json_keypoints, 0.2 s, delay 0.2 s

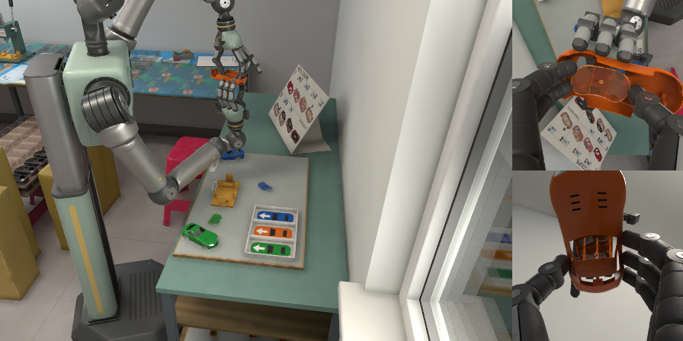R 479 -29 441, -4 -3 100, -70 -71 -5, 52, tips 0 -38 144, 23 31 146, 0 32 146, -23 32 146. L 480 -20 469, 11 -7 -99, -79 60 -13, 58, tips 0 41 145, 23 -29 147, 0 -34 147, -23 -89 139. Base. Camera 223 -1397 995, 20 81 -55, 97 -23 2
{"right": {"points": [483.8, -25.2, 321.2, 505.0, -3.3, 442.8, 453.9, -54.6, 439.4], "thumb": [0.0, -37.7, 144.5], "index": [23.0, 30.9, 146.5], "middle": [0.0, 32.5, 146.5], "ring": [-23.0, 32.0, 146.4]}, "left": {"points": [465.9, -11.7, 588.0, 449.1, 3.4, 463.9, 510.2, -43.4, 474.2], "thumb": [0.0, 41.0, 144.7], "index": [23.0, -29.3, 146.8], "middle": [0.0, -34.3, 146.7], "ring": [-23.0, -88.6, 139.2]}, "base": [0.0, 0.0, 0.000]}

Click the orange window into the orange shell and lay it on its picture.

{"right": {"points": [483.7, -25.1, 322.0, 499.7, -8.1, 443.2, 459.0, -49.1, 440.5], "thumb": [0.0, -3.3, 132.9], "index": [23.0, 12.1, 141.5], "middle": [0.0, 11.6, 141.5], "ring": [-23.0, 12.1, 141.5]}, "left": {"points": [466.0, -12.5, 587.7, 448.0, 3.8, 463.5, 511.2, -44.7, 474.0], "thumb": [0.0, 42.0, 144.7], "index": [23.0, -31.4, 146.8], "middle": [0.0, -35.3, 146.7], "ring": [-23.0, -88.7, 139.1]}}
